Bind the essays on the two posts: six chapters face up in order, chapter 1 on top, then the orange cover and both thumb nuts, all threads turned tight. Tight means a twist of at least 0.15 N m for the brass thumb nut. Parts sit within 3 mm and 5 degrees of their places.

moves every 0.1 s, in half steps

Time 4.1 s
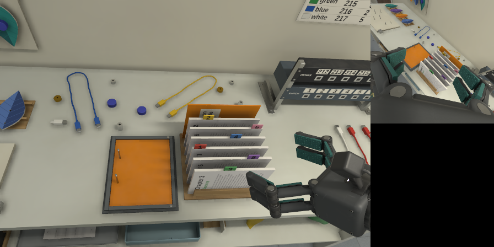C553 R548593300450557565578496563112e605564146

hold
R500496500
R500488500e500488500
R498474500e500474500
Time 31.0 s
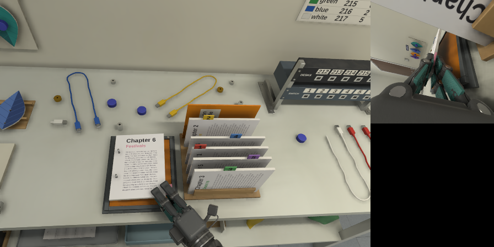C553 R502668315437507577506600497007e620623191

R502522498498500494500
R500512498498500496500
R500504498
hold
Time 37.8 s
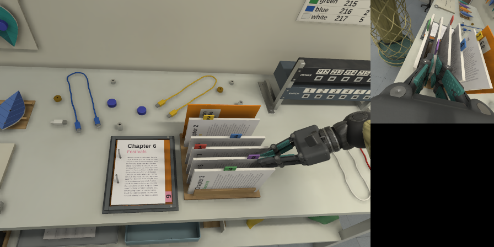C553 R569645332420560493492500600007e614558227

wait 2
R498488500
R498476500
R498466500e500486494
R500460500e500484492
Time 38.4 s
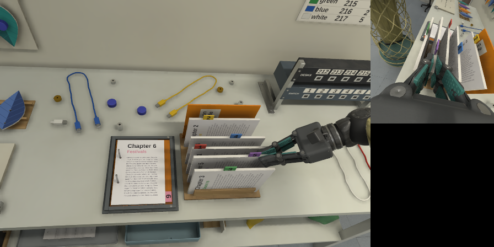C553 R569641332421561493491500600007e614556226

R500456502e499484490
R500454502e499484490
R498444500e497476490
R498430500e495466486
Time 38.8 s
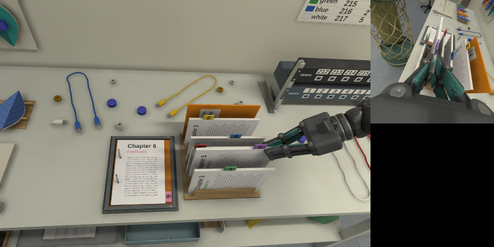C553 R569631332421561493492500600007e613551224

R498412500e495462484
R498398500e493456482
R498390500e491454483
R496392498498500502500e489456483
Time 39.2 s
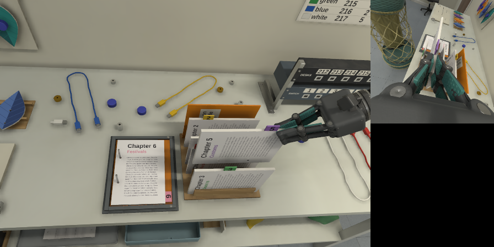C553 R569611332421561493492500600007e612542220

R488404495494504506500e491464483
R479426491491510511500e495472480
R467462486485516515500e503488478
R457494481479520519500e511506477
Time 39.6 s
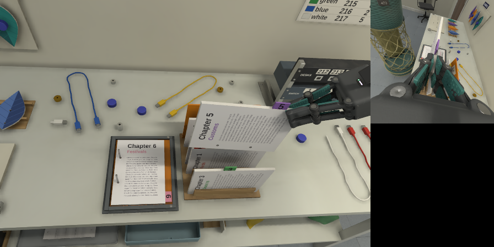C553 R565595330417556495498507600007e610535216

R451512479475522522500e515516477
R451516481475522522500e514516475
R451518479475522522500e514518473
R451518479477522521500
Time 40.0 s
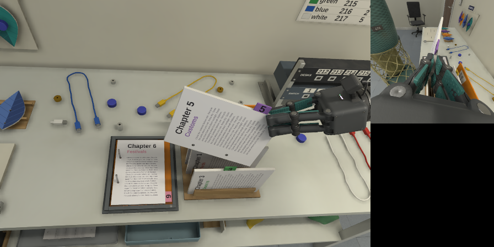C553 R556598327410543500511523597007e613538210

R451518479477522521500
R451518479475522522500
R451520479475522520500
R451520479477522519500
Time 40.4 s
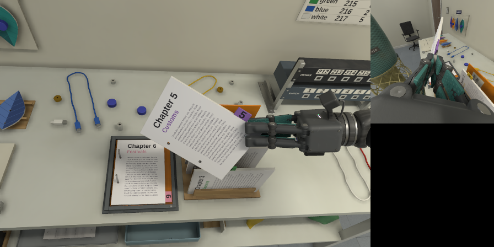C553 R544602321405529510523544587007e616541205

R451518479477522521500
R451518479475522522500e514528473
R453520479475522522500e514528471
R451520479477522519500e514528471
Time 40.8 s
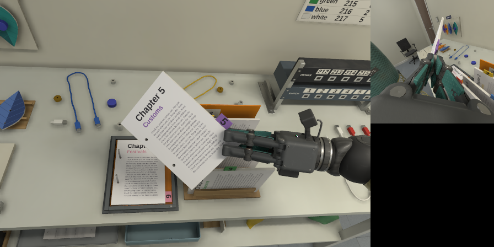C553 R533606317404517522528562573007e618546199

R451520479477524519500
R451518479475522522500
R453520479475522522500
R451520479477522521500
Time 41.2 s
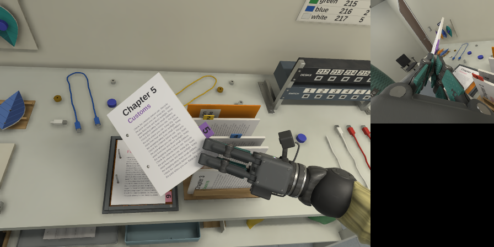C553 R523610313407509536529578555007e621552193

R453520479477522519500
R453524481477522519500
R455528483477522521500
R455536485477522521500
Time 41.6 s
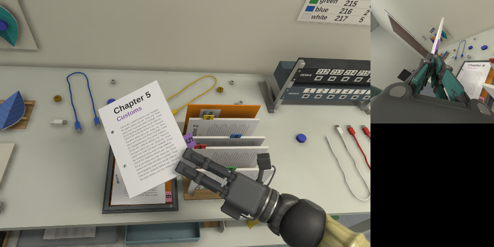C553 R513615309414503551524590536007e624563188

R459544488477522521500e513592487
R461554492477522521500e510594495
R466570500477520519500e506598508
R472584508479520519500e499588524
